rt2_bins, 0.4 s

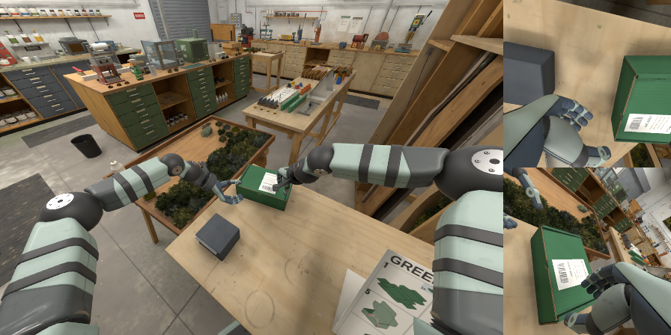R 556 -118 172, 0 -1 -100, 98 21 0, 42, tips 13 12 104, 18 67 106, 3 67 106, -10 67 102. L 561 49 149, 34 -92 -20, 45 -2 89, 44, tips 13 -11 104, 18 -68 105, 3 -68 105, -11 -68 102. Base. Head 0 43. Camera 139 0 663, 73 0 -68, 0 -100 0

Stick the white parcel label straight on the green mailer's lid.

0 127 127 129 128 128 128 116 128 128 128 128 128 128 128 128 128 128 128 128 128 128 128 128 128 128 114 128 128 128 128 128 128 128 128 128 128 128 128 128 128 128 128 128
